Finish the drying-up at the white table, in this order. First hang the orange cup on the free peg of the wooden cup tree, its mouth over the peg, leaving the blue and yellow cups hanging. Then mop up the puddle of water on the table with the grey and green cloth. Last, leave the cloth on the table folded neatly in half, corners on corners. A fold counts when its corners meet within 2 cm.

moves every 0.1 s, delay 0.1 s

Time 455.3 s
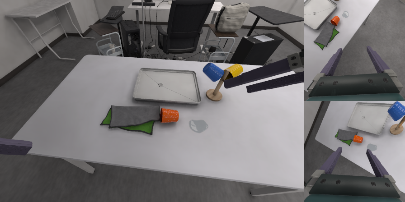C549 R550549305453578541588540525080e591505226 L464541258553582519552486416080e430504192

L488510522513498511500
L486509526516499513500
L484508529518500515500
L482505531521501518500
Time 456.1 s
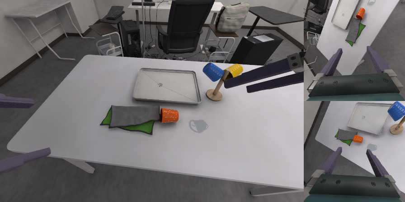C549 R550549305453578541588540525080e591505226 L453546279521578559545546423080e433507189

L493472532531511530500e506506493
L499463529533513532500e506506492
L507455525534515535500e506506492
L514449519535517539500
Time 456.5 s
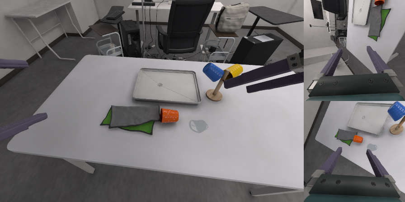C549 R550549304453578541588540525080e591505225 L449536292505553584509584446080e435509187

L521443512535518543500
L526440504536519548500
L530439497536518553500
L534443489537517558500
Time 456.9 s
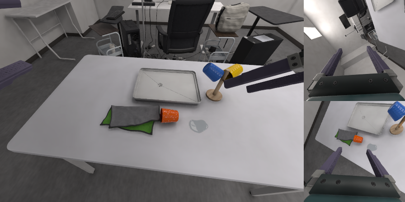C549 R550549305453578541588540525080e591505226 L457515297509513599450587493080e437511184

L536450483537515562500
L538462478537513566500
L537476476536511568500e498498497
L535492475536511570500e499499497
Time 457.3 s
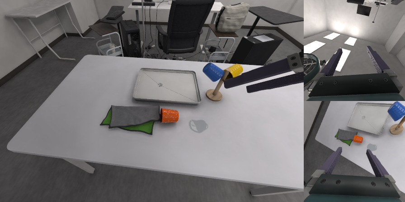C549 R550549305453578541588540525080e591505226 L470495291534482592408515536080e437510182

L530509475533510571500e498498497
L523524477531510570500e497497497
L514536479528511568500e497497497
L504545483524512565500e497497498
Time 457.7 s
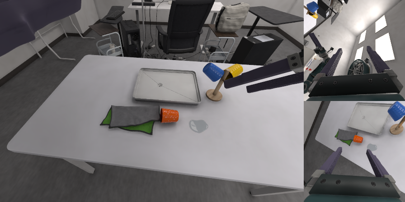C549 R550549304453578541588540525080e591505226 L482496282562490578448421531080e436509181

L492550485520512562500e496497498
L482552487516512560500e496496498
L471550488512512557500e496496498
L464547489508512552500e497496499
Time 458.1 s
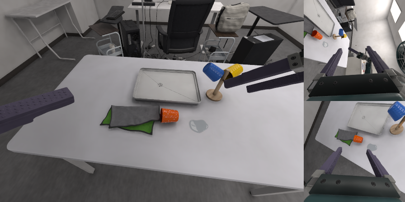C549 R550549304453578541588540525080e591505226 L481515276567527569532405506080e434508180

L457543489505511548500e497497499
L454537489502510544500e497497499
L454529489500509539500e498498499
L456523490498508535500e498498499
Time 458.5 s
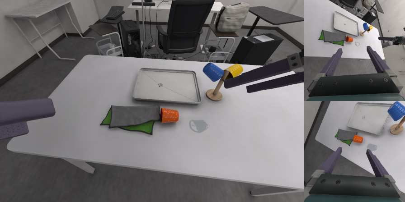C549 R550549304453578541588540525080e591505226 L465532271547561564583445490080e433507179

L459518490497506530500e498498499
L463513490497505525500e498498499
L469509491497504520500e499499499
L475507492497503516500e499499500
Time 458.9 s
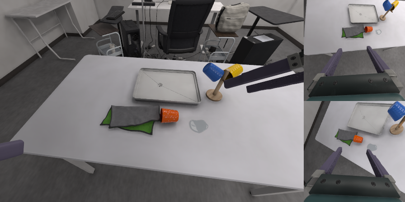C549 R550549304453578541588540525080e591505226 L449539267523578558597484483080e432506178

L483504495497502511500e499499500
L489502497498501506500e500499501
hold
hold
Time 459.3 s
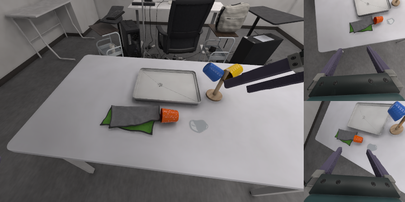C549 R550549305453578541588540525080e591505226 L441541265512583555598500480080e432506178

hold
hold
hold
R497500505502494499500
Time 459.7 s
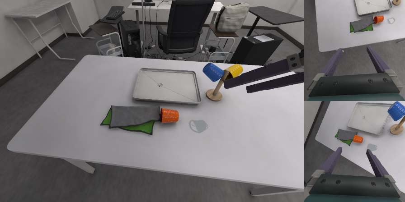C549 R550549305453578541588540525080e591505225 L441542265512583555598500480080e432506178

R493501510505488499500
R489502516507481498500 L500500500
R487502518509477498500
R486502520510474498500
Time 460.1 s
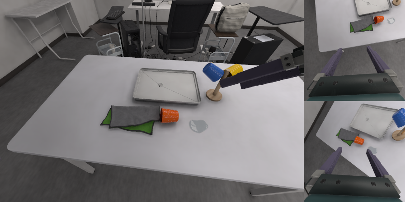C549 R548550308448576538584538539080e593506231 L441542265512583555598500480080e432506178

R487502520510474498500
R486503520510474497500
R486503519510474497500
R486503519510474497500
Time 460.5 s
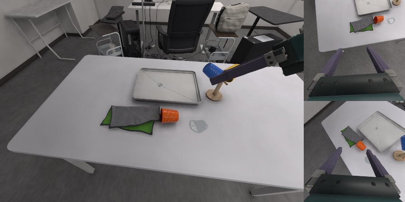C549 R542551316438574528566528570080e596506246 L441542265512583555598500480080e432506178

R487503519510474497500
R487503520510474497500
R487503520510474498500
R488503519510475498500
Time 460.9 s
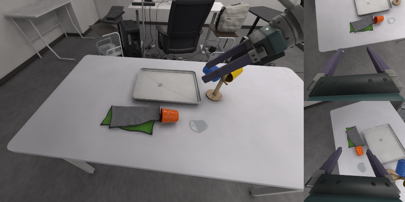C549 R537552323434573515537515592080e595505262 L441542265512583555598500480080e432506178

R489503518509476498500
R492502515508480497500
R494501511506485498500
R497501505
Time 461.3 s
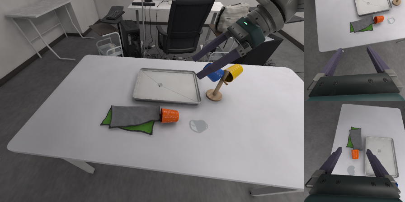C549 R533553330433574502506503600080e589503276 L441542265512583555598500480080e432506178

R498500502501497500500
hold
R500500500
hold
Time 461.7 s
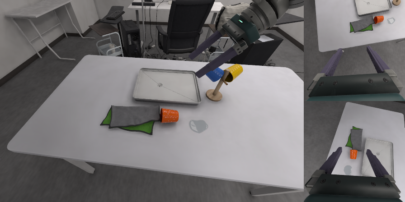C549 R532553332433574499499500600080e587502279 L441542265512583555598500480080e432506178

R500502500 L500501500
R500505500e499508499 L500505500e500505500
R500510500e499513499 L500510500e500511500
R500516500e500518499 L500516500e500517500
